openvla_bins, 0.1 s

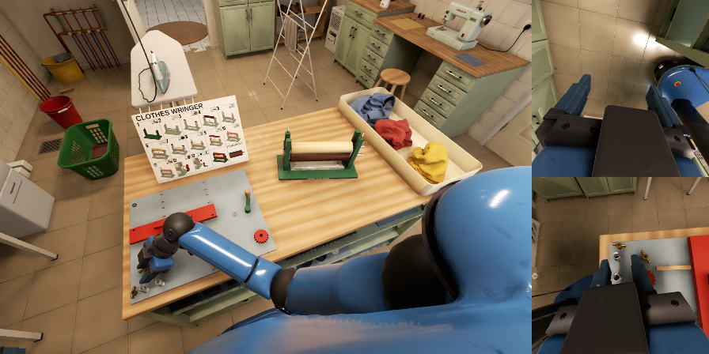R -359 283 655, -61 69 39, -46 -71 54, 36. L -729 505 598, 0 61 79, 94 -28 21, 94. Base. Head -21 52. Camera 1624, 0 -61 -79

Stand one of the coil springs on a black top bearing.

127 130 128 127 126 127 96 128 128 128 128 128 128 255 128 128 128 128 128
